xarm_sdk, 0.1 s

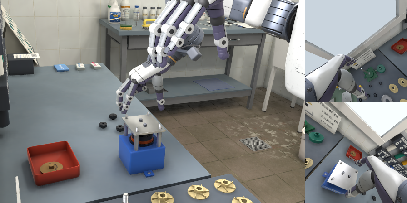R 510 -202 163, 2 -2 -100, 100 -9 2, 91, tips 15 -5 125, 24 100 126, 6 102 125, -10 41 57, -22 41 52. L 572 117 391, 0 0 -100, -100 0 0, 96, tips 15 12 123, 21 -106 124, 4 -106 125, -13 -107 122, -28 -104 102. Base. Camera 819 528 505, -39 -84 -38, -92 39 6
right.set_servo_cartesian([509.6, -202.2, 162.6, 179.0, 1.3, 85.1])
right.set_gripper_position(810)
right.move_thumb(15.1, -5.1, 125.0)
right.move_index(23.6, 100.5, 126.0)
right.move_middle(6.5, 102.1, 125.3)
right.move_ring(-10.2, 41.1, 57.0)
right.move_little(-22.4, 41.3, 51.5)
left.set_servo_cartesian([572.2, 117.0, 390.6, 180.0, -0.1, -90.0])
left.set_gripper_position(850)
left.move_thumb(15.1, 12.0, 123.1)
left.move_index(21.1, -105.7, 124.2)
left.move_middle(4.0, -106.2, 125.3)
left.move_ring(-12.5, -106.9, 121.5)
left.move_little(-28.1, -104.4, 102.2)
base.move(0.0, 0.0, 0.0)

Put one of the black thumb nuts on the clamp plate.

right.set_servo_cartesian([498.3, -255.4, 170.6, 179.3, 1.0, 79.6])
right.set_gripper_position(825)
right.move_thumb(15.1, -8.0, 124.1)
right.move_index(23.6, 102.5, 125.0)
right.move_middle(6.4, 102.8, 125.2)
right.move_ring(-10.5, 40.3, 62.0)
right.move_little(-21.4, 38.3, 56.5)
left.set_servo_cartesian([572.1, 116.0, 390.7, 180.0, -0.1, -90.0])
base.move(0.0, -0.1, 0.0)
